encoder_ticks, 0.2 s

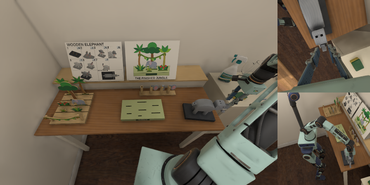R joints 38 42 5 82 -4 56 -128, 505 -324 189, 0 0 -100, 99 12 0, 32. Torso joints 416. Base. Camera -7 153 746, 61 15 -78, 24 -97 0
2476,2524,2106,2985,2002,2683,589,32,416,0,0,2048

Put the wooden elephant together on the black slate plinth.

2418,2481,2083,3025,2023,2685,736,32,416,0,0,2048
